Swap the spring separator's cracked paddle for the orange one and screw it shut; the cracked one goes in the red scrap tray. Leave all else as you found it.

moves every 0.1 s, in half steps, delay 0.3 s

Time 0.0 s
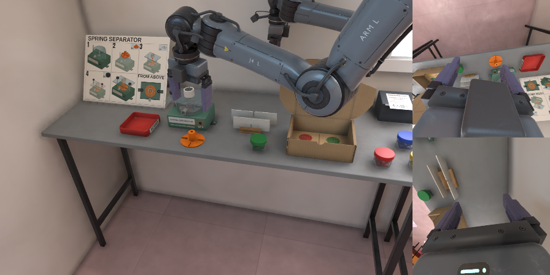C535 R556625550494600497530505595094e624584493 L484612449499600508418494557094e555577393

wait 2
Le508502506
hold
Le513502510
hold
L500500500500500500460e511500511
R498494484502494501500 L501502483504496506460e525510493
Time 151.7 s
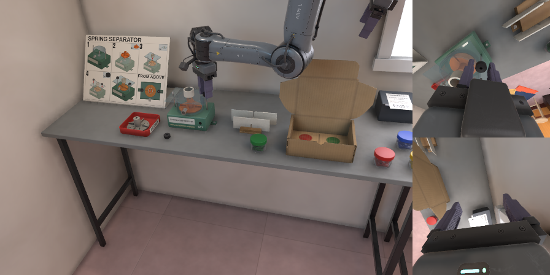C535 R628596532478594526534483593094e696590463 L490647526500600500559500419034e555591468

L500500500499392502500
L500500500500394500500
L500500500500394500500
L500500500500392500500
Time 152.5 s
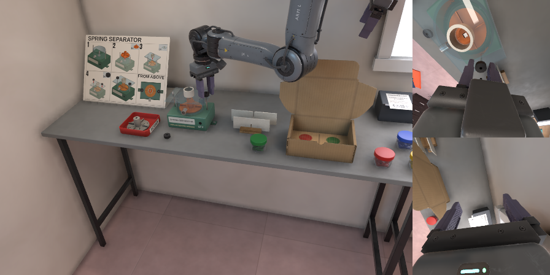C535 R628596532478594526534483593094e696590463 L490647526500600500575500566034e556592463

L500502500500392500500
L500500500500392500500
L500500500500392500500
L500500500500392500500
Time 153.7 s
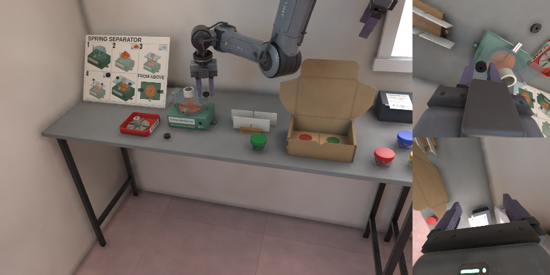C535 R628596533478594526534483592094e696590463 L490646526500600500400500492034e545590465

L498500499500416500500
L500498500500462500500
L500500500500492500500
hold
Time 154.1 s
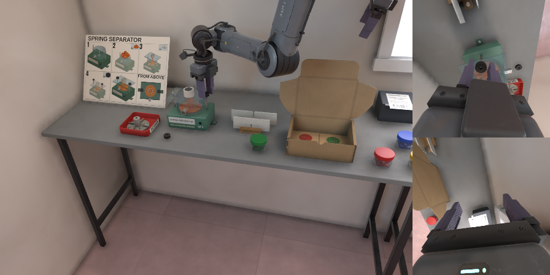C535 R628596532478594526534483593094e696591463 L490647526500600500431500428034e544590466

hold
L500498500500500500485
L500500500
hold
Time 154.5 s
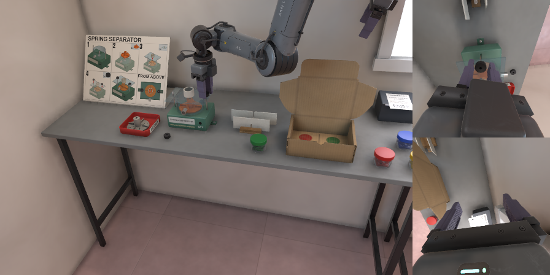C535 R628596532478594526534483592094e696591464 L490647526500600500444500417034e543590466

hold
hold
hold
hold
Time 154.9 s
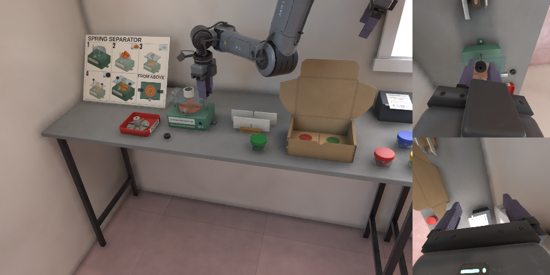C535 R628596532478594526534483592094e696591464 L490647526500600500444500417034e543590466

hold
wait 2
L500500500500526500500
L500500500500570500490
L500500500500598500500
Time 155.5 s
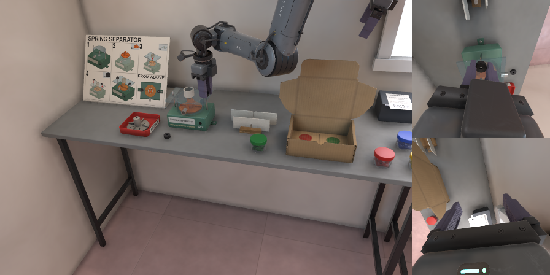C535 R628596533478594526534483592094e696591464 L490647526500600500444500417025e543590466

L500500500499606502500
L500500500499608502500
L500500500499608502500
L500500500499608502500
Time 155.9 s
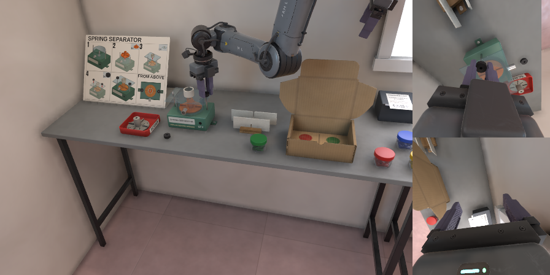C535 R628596532478594526534483593094e696591464 L490647526500600500414500450025e546591465

L500500500499608502500
L500500500499608502500
L500500500500608500500
L500500500500608500500
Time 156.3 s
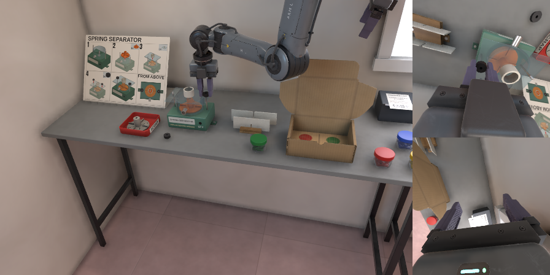C535 R628596532478594526534483593094e696591464 L490647526500600500405500530025e550591463

L500500500500608500500
L500500500500608500500
L500500500500608500500
L500500500500606500500
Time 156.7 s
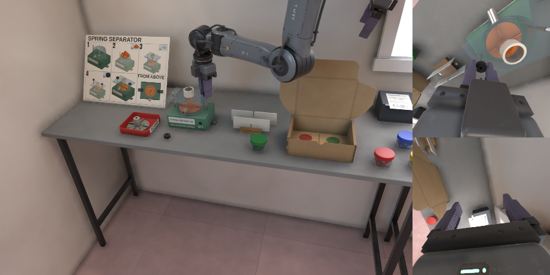C535 R628596532478594526534483593094e696591464 L490647526500600500449500586025e553592462

L500500500500606500500
L500500500500608500500
L500500500500608500500
L500500500500608500500
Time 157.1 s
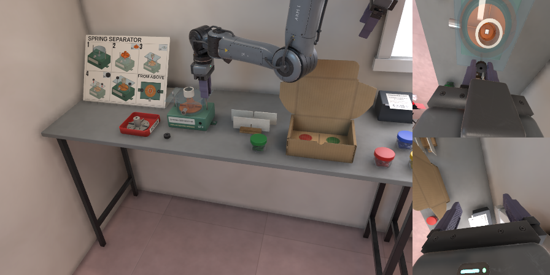C535 R628596532478594526534483592094e696591464 L490647526500600500539500592025e555592463

L500500500500608500500
L500500500498608499500e493496525
L500500500498608499500
L500500500500608500500
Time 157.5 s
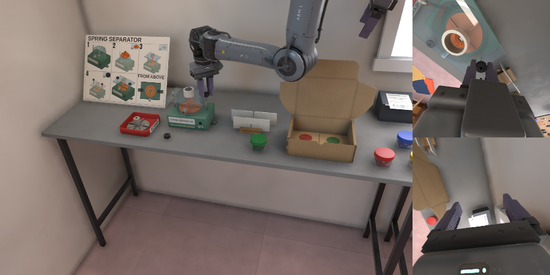C535 R628596532478594526534483593094e696591464 L490647526499600500595501532025e556592465

L500500500500608500500
L500500500498606499500
L500500500500606500500
L500500500500608500500
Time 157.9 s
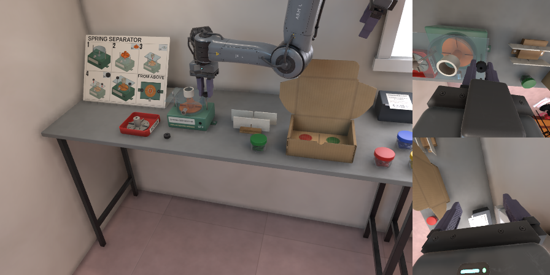C535 R628596532478594526534483592094e696591464 L490647526500600500588500452025e554591469

L500500500500608500500e495498507
L500500500498608499500e502500496
L500500500500608500500e501500498
L500500500500584500500
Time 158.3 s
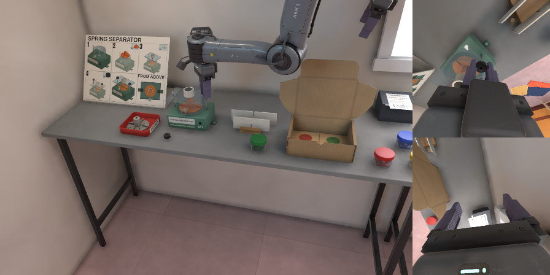C535 R628596533478594526534483592094e696591464 L490647526500600500524500403025e552590474

L500500500499538502500
L500500500499510502500
hold
hold
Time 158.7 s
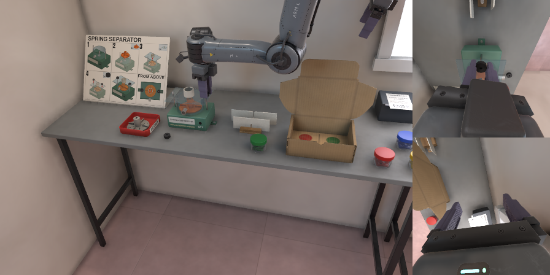C535 R628596533478594526534483592094e696590463 L490647526500600500451500413025e552590474

L500500500500498500510
L500500500500498500509
hold
hold
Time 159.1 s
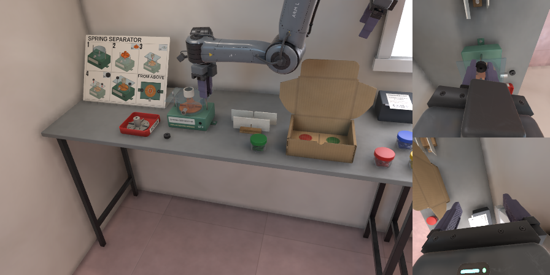C535 R628596532478594526534483593094e696590463 L490647526500600500447500415025e551590474

hold
hold
L500498500500476500500
L500498500500432500500
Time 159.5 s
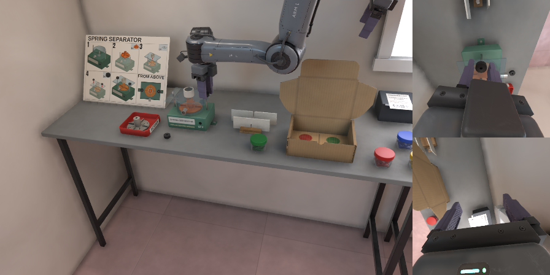C535 R628596532478594526534483592094e696590463 L490647526500600500447500415034e551590474

L502500501500402500500
L500502500500392500500
L500500500500392500500
L498500499500392500500
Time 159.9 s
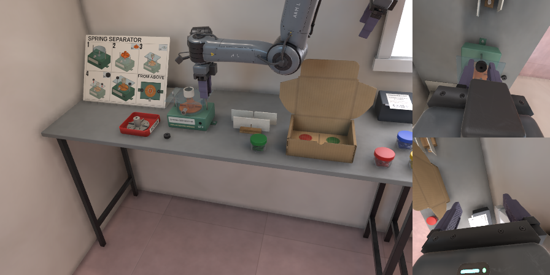C535 R628596532478594526534483593094e696590463 L490647526500600500479500402034e552590473

L500500500500392500500
L500500500500394500500
L500500500500394500500
L500500500499392502500
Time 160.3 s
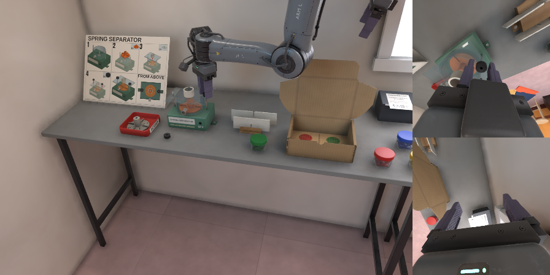C535 R628596532478594526534483593094e696590463 L490647526500600500559500419034e555591469

L500500500499392502500
L500500500500392500500
L500500500500392500500
L500500500500392500500
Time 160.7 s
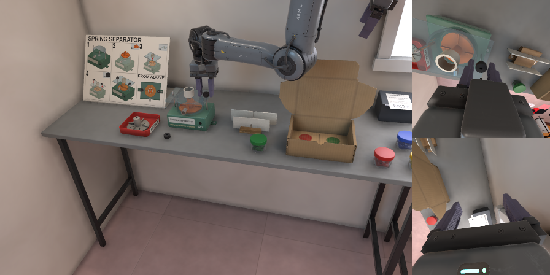C535 R628596532478594526534483593094e696590463 L490647526500600500599500489034e556591465

L499500497500394500500
L500500500500392500500
L500500500500392500500
L500500500500392500500
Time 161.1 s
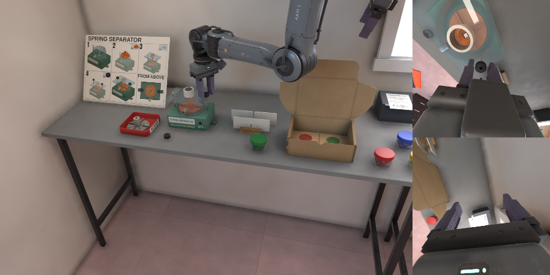C535 R628596532478594526534483593094e696590463 L490647526500600500575500566034e555592463

L500500500500392500500
L500500500499392502500
L500500500499392502500
L500500500500392500500
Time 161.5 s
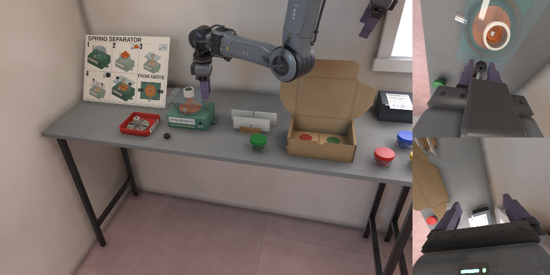C535 R628596532478594526534483593094e696590463 L490647526500600500502500600034e553591462

L500500500500392500500
L500500500500394500500
L498498499500394500500
L500500500500392500500
